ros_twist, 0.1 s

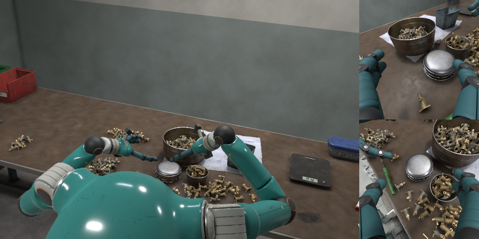R 521 -13 158, 37 62 -69, 83 -56 -5, 119, tips 0 -69 146, 12 67 147, -12 68 147. L 542 171 129, 78 -51 -37, -59 -79 -15, 121, tips 0 70 145, 12 -68 147, -12 -68 147. Camera -608 -318 896, 85 26 -45, 32 -95 5

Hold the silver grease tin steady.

right_twist: {linear: {x: 0.040, y: 0.124, z: -0.070}, angular: {x: -0.50, y: 0.00, z: -0.11}}
right_gripper: {position: 0.119}
right_thumb: {thumb_x: 0.000, thumb_y: 0.000, thumb_z: 0.000}
right_index: {index_x: 0.000, index_y: 0.000, index_z: 0.000}
right_middle: {middle_x: 0.000, middle_y: 0.000, middle_z: 0.000}
left_twist: {linear: {x: -0.075, y: -0.122, z: -0.132}, angular: {x: -0.06, y: 0.16, z: -0.12}}
left_gripper: {position: 0.121}
left_thumb: {thumb_x: 0.000, thumb_y: 0.000, thumb_z: 0.000}
left_index: {index_x: 0.000, index_y: 0.000, index_z: 0.000}
left_middle: {middle_x: 0.000, middle_y: 0.000, middle_z: 0.000}
